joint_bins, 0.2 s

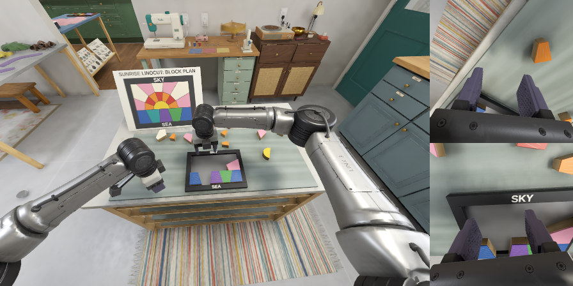R joints 88 37 -93 92 88 -86 -107, 572 -186 821, 1 0 -100, -31 -95 -1, 64. L joints 84 21 -88 94 85 -90 -13, 526 41 821, 0 0 -100, 100 9 0, 52. Torso joints 254. Base. Head -29 51. Camera 227 -37 1318, 55 -31 -77, -49 -87 0

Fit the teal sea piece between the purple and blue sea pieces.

128 143 127 125 129 129 129 174 128 131 129 106 129 129 113 140 128 128 128 128 128 128
